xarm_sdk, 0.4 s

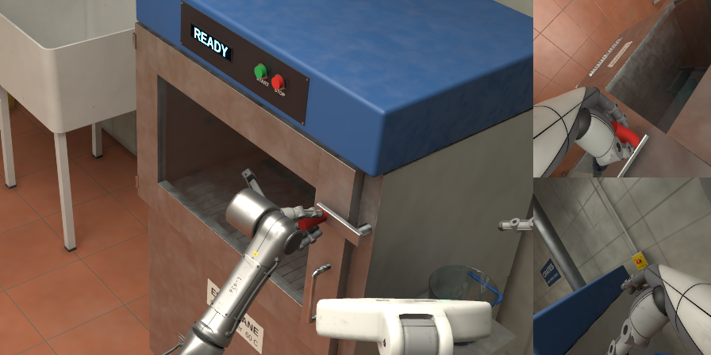R 589 -238 1330, 73 63 -28, 69 -66 30, 104, tips 9 -10 133, 25 112 135, 7 113 135, -11 113 131. L 776 119 1100, 64 -76 -12, -19 -31 93, 21, tips 15 -30 135, 25 -68 136, 6 -67 136, -11 -61 131. Camera -678 141 2185, 83 4 -56, 10 -99 7
right.set_servo_cartesian([588.6, -237.7, 1329.6, 133.3, -65.7, 90.2])
right.set_gripper_position(850)
right.move_thumb(8.8, -9.9, 133.1)
right.move_index(24.9, 112.2, 134.9)
right.move_middle(6.5, 112.7, 135.4)
right.move_ring(-11.4, 113.1, 131.4)
left.set_servo_cartesian([776.2, 119.2, 1100.0, 97.4, -19.9, 37.4])
left.set_gripper_position(171)
left.move_thumb(15.2, -30.3, 134.6)
left.move_index(25.0, -68.3, 135.8)
left.move_middle(6.3, -66.6, 136.0)
left.move_ring(-11.2, -60.7, 131.5)

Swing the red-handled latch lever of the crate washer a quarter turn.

right.set_servo_cartesian([588.8, -237.7, 1329.4, 133.2, -65.7, 90.3])
left.set_servo_cartesian([775.7, 117.9, 1111.1, 97.5, -24.1, 36.9])
left.set_gripper_position(31)
left.move_thumb(17.1, -46.8, 129.7)
left.move_index(23.9, -57.8, 132.8)
left.move_middle(6.3, -63.0, 133.4)
left.move_ring(-11.2, -61.7, 131.5)
